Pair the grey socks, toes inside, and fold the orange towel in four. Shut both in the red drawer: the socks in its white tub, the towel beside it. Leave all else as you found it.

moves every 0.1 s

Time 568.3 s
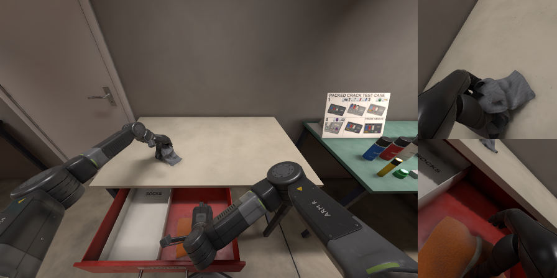C539 R490659309500599511498489599096t516492624i521606624m504607625r488607621l472605602e559586308 L442636387500600500431500428017t515470624i521438625m504437625r487441622l473439610e403580298

R504449498499498500500t499496499
R506450499499498500500
R510451500499498500500t500498500 L500497499t500500501i500500501
R519455502499498500500 L501489499
R530460504499498500500e533457502 L501478499t500499500i500501500r500502500l500501500
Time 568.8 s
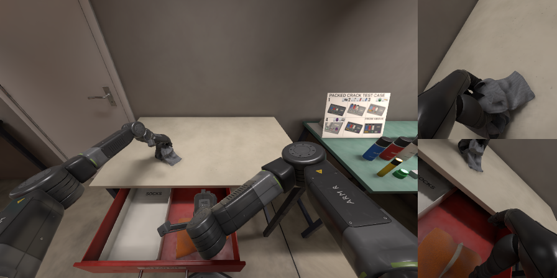C539 R495635309499600509494491599096t515487623i521606624m504607625r488607621l472605602e566571312 L442634387500600500431500428019t515471625i521438626m504437625r487442622l472440610e403580297

R541469507499498500500e545457496 L501467499t500498499i500502499m500502500r500503500l500503500
R548477508499498500500 L501462499
R552485509498497500500 L501466499
R553487510 L501471499i500501500
R552487510499498500500e567487463 L501483499
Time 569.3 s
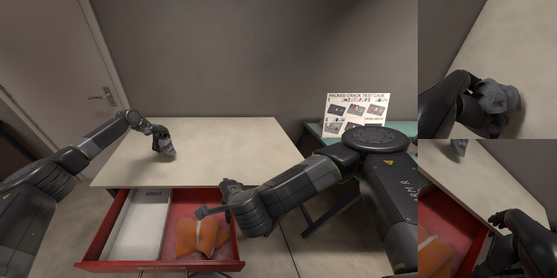C539 R517624313499600507490493599096t515487623i521606624m504607625r488607621l472605602e594555305 L442619388500600500431500428016t515470624i521439625m504439625r487444622l472442610e400573298

R553487510499498500500e565490454
R552488510499497499500
R549488510 L500498499
R541490508500498500500
R531492505
